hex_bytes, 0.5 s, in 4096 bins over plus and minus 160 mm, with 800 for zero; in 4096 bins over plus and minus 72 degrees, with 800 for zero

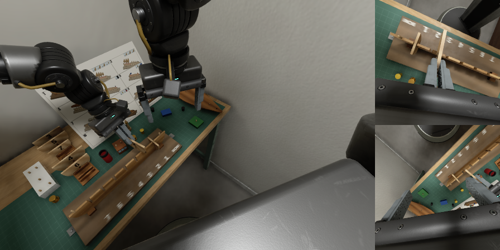R -32 280 262, 0 100 0, -94 0 -33, 110. L -200 456 291, 38 90 -22, -49 -1 -87, 5. Base. Camera 599, 0 79 61, 100 0 0

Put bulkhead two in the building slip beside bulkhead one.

8008008008008008000008287348D57A87FB8C4FFF800800800
